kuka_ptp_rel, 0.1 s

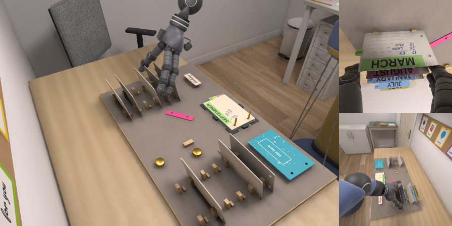R joints 118 54 -124 114 -49 -18 59, 866 -327 94, 60 8 -80, 5 99 13, 152, tips 0 -96 175, 15 94 176, -15 95 176. Torso joints 618. Base. Camera 1160 328 571, -35 -66 -67, -87 50 -3

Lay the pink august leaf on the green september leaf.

PTP_REL {A1 -0.09, A2 0.06, A3 -0.01, A4 0.10, A5 0.04, A6 -0.13, A7 -0.01}
SET_thumb({thumb_x 0.0, thumb_y -5.4, thumb_z -2.1})
SET_index({index_x 0.0, index_y 4.6, index_z -1.1})
